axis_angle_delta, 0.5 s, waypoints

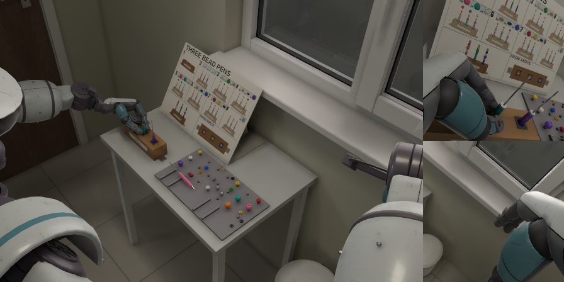R 595 -582 1175, 0 0 -100, 100 0 0, 119, tips 21 -14 152, 30 130 154, 6 130 155. L 756 331 792, -9 -85 -52, -100 6 6, 1, tips 21 -42 153, 24 -72 156, 9 -55 79. Base. Camera -16 -640 1823, 57 47 -67, 64 -77 0

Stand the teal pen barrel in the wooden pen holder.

left position: 0.0 0.0 0.0; gripper: 1.0; thumb: 0.0 0.7 0.0; index: -0.1 -0.7 -0.1; middle: 0.0 -0.1 0.3
base: 0.0 0.0 0.0
